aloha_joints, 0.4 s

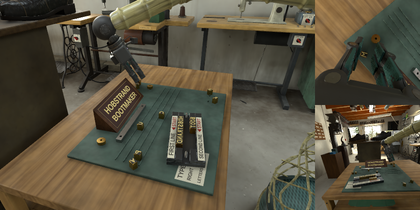R joints 102 6 48 50 -52 -99 2, 887 -95 74, -43 -25 -87, -50 87 0, 29. Torso joints 499. Base. Camera 585 729 432, 22 -84 -50, -97 -25 0
[1.772, 0.113, 0.842, 0.870, -0.909, -1.724, 0.038, 0.26, 0.499, 0.000, 0.000, 0.000]

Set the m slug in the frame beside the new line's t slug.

[1.758, 0.112, 0.837, 0.852, -0.896, -1.721, 0.057, 0.19, 0.499, 0.000, 0.000, 0.000]
